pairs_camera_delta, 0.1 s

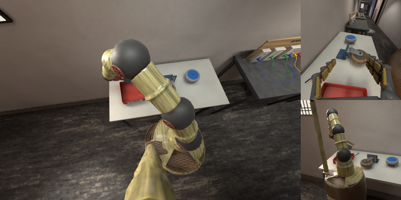R -34 -175 794, 84 -4 54, 34 83 -45, 103. Camera 1724, 0 -36 -93

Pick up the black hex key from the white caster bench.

position x=-12 y=-20 z=+25 rotation rx=-18.6 ry=-8.6 rz=+1.1 grip=-40
